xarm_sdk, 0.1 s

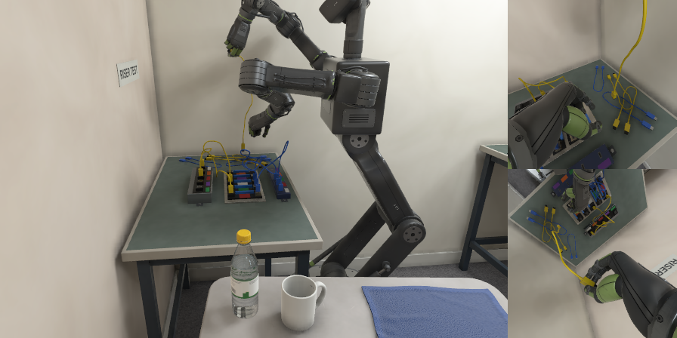R 463 -217 515, 49 -71 -51, 10 63 -77, 7, tips 15 36 125, 24 59 125, 6 58 125, -10 43 56, -22 42 51. L 353 -149 177, -3 -49 -87, -100 6 0, 15, tips 15 -26 124, 15 -68 125, 7 -43 74, -10 -40 66, -22 -39 60. Base. Camera 328 1266 553, 3 -94 -35, -100 -3 -1
right.set_servo_cartesian([462.8, -217.0, 515.4, -123.5, 22.3, -159.6])
right.set_gripper_position(66)
right.move_thumb(15.0, 36.2, 124.6)
right.move_index(24.3, 58.9, 124.8)
right.move_middle(6.2, 58.3, 125.4)
right.move_ring(-10.0, 42.5, 56.0)
right.move_little(-21.9, 41.8, 50.8)
left.set_servo_cartesian([352.7, -149.1, 177.2, -179.8, -29.7, -93.7])
left.set_gripper_position(133)
left.move_thumb(15.3, -25.6, 124.1)
left.move_index(15.2, -68.0, 125.2)
left.move_middle(6.6, -43.3, 74.4)
left.move_ring(-10.0, -40.1, 66.0)
left.move_little(-21.6, -39.0, 59.6)
base.move(0.0, 0.0, 0.0)

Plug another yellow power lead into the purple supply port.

right.set_servo_cartesian([462.8, -217.3, 515.4, -123.5, 22.3, -159.6])
right.set_gripper_position(0)
right.move_thumb(17.0, 49.2, 119.6)
right.move_index(23.1, 53.1, 122.8)
right.move_middle(5.5, 52.1, 122.3)
right.move_ring(-10.4, 42.0, 56.6)
right.move_little(-21.5, 41.8, 50.7)
left.set_servo_cartesian([369.0, -180.4, 143.3, -178.3, -25.5, -91.0])
left.set_gripper_position(134)
left.move_thumb(15.4, -25.5, 124.2)
left.move_index(15.1, -68.1, 125.2)
left.move_middle(6.6, -43.2, 73.8)
left.move_little(-21.4, -39.0, 59.7)
base.move(-0.1, 0.0, 0.0)
